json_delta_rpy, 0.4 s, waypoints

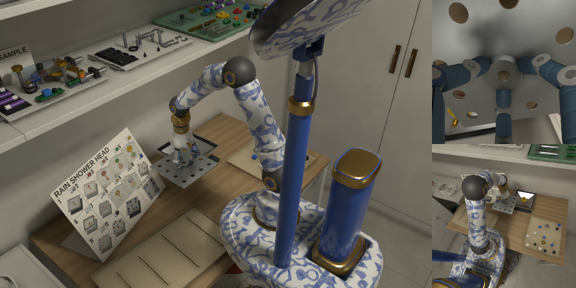R 482 7 161, 0 1 -100, 72 69 1, 33, tips 0 -25 146, 21 12 146, -22 12 146. Base. Camera -408 829 1118, 53 -61 -59, -76 -65 -2

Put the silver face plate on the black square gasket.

{"arm": {"position": {"x": 102.4, "y": -128.7, "z": -4.3}, "rotation": {"roll": -0.3, "pitch": -0.1, "yaw": 1.4}, "grip": 0.13, "thumb": {"thumb_x": 0.0, "thumb_y": 10.1, "thumb_z": -3.8}, "index": {"index_x": -13.9, "index_y": -7.3, "index_z": -6.0}, "middle": {"middle_x": 14.1, "middle_y": -7.4, "middle_z": -6.5}}}
